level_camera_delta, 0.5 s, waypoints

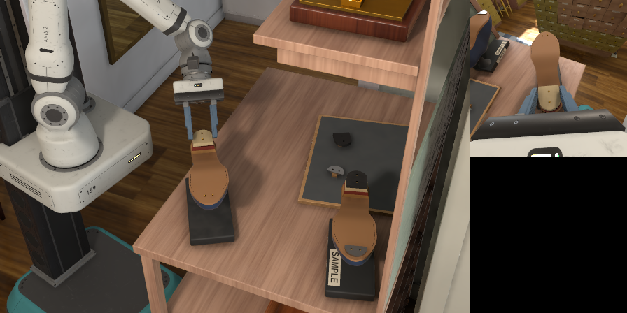R -103 911 1159, 7 70 -71, -99 0 -10, 44. Camera 1073, -2 65 76, 100 3 0

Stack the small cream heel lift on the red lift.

R500504500500500500490
